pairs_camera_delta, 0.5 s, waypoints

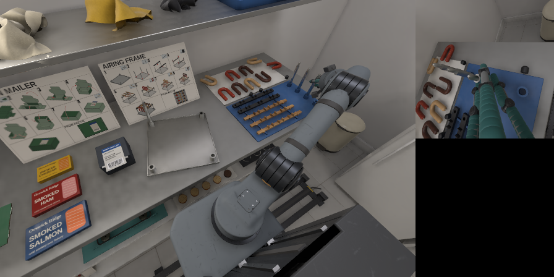R 585 -308 912, 12 -31 94, 99 12 -9, 24. Base. Camera 668, 0 -59 -81

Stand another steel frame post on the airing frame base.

position x=-56 y=-15 z=-38 rotation rx=-0.1 ry=-4.9 rz=-6.1 grip=-9
